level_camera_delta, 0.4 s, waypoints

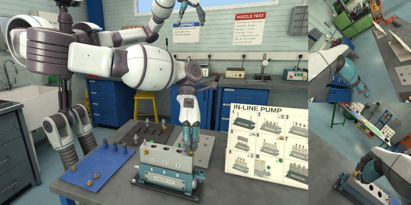R 117 342 563, -1 100 -1, -21 -1 -98, 10, tips 21 45 153, 34 71 155, 10 80 158. L 217 -99 1191, -1 100 0, -99 -1 10, 119, tips 21 14 152, 30 -130 154, 6 -130 154. Base. Camera 540, -1 32 95, 100 3 0

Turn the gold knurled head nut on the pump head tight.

R498500500501403500496t500500500i500500500m499492497 L499501500500500500500 B500500500
